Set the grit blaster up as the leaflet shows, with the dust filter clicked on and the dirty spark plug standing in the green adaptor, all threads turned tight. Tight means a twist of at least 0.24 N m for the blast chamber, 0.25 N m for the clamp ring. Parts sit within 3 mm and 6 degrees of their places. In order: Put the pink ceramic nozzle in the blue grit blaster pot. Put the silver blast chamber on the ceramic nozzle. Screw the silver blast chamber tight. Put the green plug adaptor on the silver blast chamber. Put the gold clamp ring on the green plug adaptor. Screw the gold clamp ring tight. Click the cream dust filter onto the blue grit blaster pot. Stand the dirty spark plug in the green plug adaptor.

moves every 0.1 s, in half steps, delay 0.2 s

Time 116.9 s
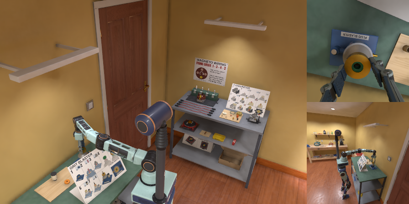C529 R357837656498600502499502400056e417767590

hold
R498500494499508498500
hold
hold
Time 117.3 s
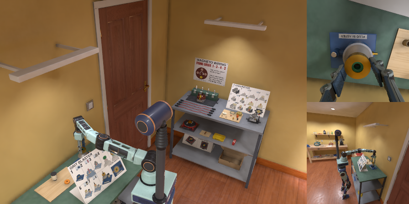C529 R357837656498600502487502401057e417767589

R500500493498504501515
hold
hold
R500500500
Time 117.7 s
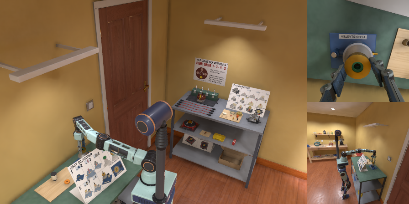C529 R357837656499600502486501401058e418767590

hold
R501494502500494500500
R500484500500484500500
R501474497500474500500
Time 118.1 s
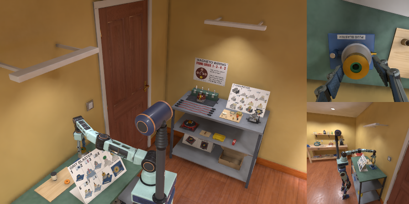C529 R357837655499600501485501401072e417767590

R499468496500466500500
R498468489502464499500
R498472482501462497500
R498480475502462496500
